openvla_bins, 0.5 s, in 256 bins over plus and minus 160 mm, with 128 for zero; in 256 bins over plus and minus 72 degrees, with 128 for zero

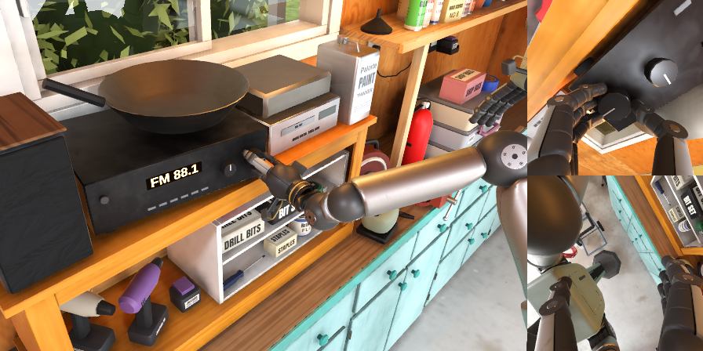R 486 -85 861, -28 86 43, -29 -50 81, 126, tips 0 -75 145, 23 74 147, 0 74 147, -23 74 147. L -17 -35 1030, -59 -46 66, -56 -36 -75, 46, tips 0 31 144, 23 -21 145, 0 -33 147, -23 -23 145. Camera 614, 3 -83 -55

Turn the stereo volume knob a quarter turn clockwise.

128 128 128 128 128 128 255 128 128 128 128 128 128 128 128 128 128 128 128 129 128 128 128 128 128 110 128 133 129 128 118 129 128 128 127 128 121 129
